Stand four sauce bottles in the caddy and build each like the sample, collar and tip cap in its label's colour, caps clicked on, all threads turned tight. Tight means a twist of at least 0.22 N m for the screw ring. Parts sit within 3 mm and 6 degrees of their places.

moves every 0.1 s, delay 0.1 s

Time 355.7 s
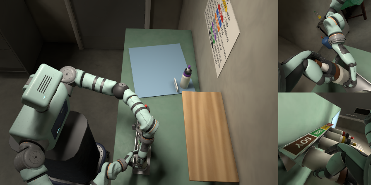C557 R505806336584553490512500599050t514508605i517571605m503570605e416784265 L506786336500600500523500597035t514485604i519436605m505438605e477758419

Rt499530494i500481498m501488498 Lt498470491i499517496m500514495
Rt499512499i500493499m500495499 Lt497488498i500507499m500506499
Rt500499500i500501500m500501500 Lt500501500i500499500m500499500
Rt500499500i500501500m500501500
Rt500498500i500501500m500501500 Lt499501500i500498500m500498500
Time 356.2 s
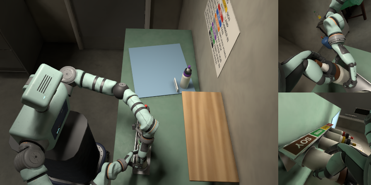C557 R505806337584553490511500599054t514505605i517573605m503572606e416784265 L506786336500600500524500597040t515488604i519434606m504437605e477758419

Rt500498500i500502500m500502500 Lt499501500i500498500m500498500
Rt500495500i500505500m500505500 Lt499505500i500495500m500495500
Rt499490499i500510500m500510500 Lt499510500i500491500m501490500
Ri500509500m500509500 Lt499507500i500493500m501492500
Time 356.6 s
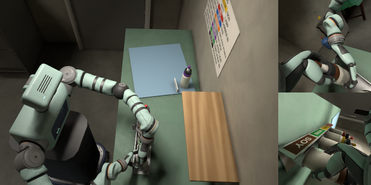C557 R505806337584553491511500599065t514501604i517579606m503577606e416784265 L506786336500600500525500597049t514492605i519429606m504431606e477758419

Rt499495500i500504500m500505500 Lt499503500i501498500
Rt499499501i500499500
Rt500501501
Lt500499500
